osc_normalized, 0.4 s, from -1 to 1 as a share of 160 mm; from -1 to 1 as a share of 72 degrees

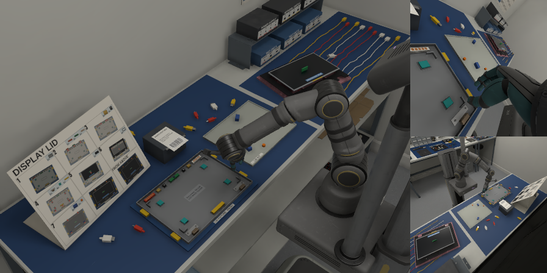R 386 130 86, 0 -1 -100, 26 -96 1, 25, tips 12 22 105, 18 61 105, 4 58 105. Base. Camera -199 975 1169, 48 -56 -68, -76 -65 0

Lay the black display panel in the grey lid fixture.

[0.164, -0.627, -0.002, -0.004, -0.003, 0.156, 0.59, 0.000, 0.015, -0.003, 0.000, -0.014, -0.003, 0.000, -0.009, -0.003, 0.000, 0.000, 0.000]
